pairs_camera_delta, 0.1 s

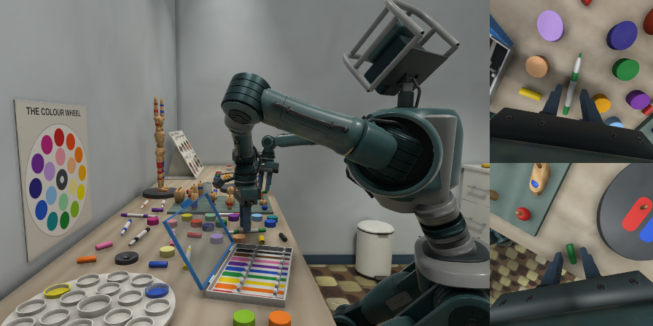R 86 113 1469, -13 99 0, -71 -9 70, 34. L 1 183 950, 0 99 12, -22 -12 97, 34. Base. Camera 331, 1 -99 -13

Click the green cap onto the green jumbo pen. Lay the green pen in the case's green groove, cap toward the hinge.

R: position x=+0 y=+12 z=+2 | L: position x=+0 y=+11 z=+1 rotation rx=+0.1 ry=+0.0 rz=+0.1 | base forward=+0 left=+0 turn_left=+0.0
